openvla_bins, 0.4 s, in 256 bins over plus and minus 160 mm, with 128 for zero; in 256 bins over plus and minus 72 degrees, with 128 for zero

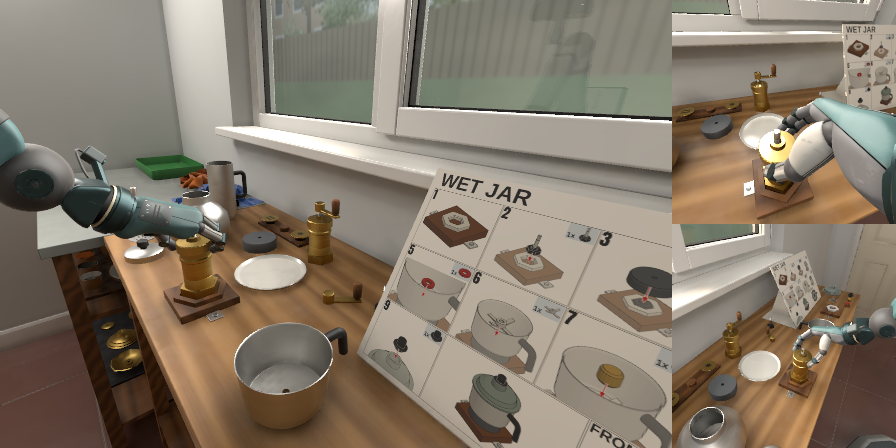R -246 34 572, -7 48 87, 100 -1 8, 54, tips 13 12 124, 24 81 126, 7 81 125. Base. Camera 1152, 2 -93 -36

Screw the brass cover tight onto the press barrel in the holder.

128 126 129 83 93 101 166 128 125 128 128 132 128 128 131 128 128 128 128
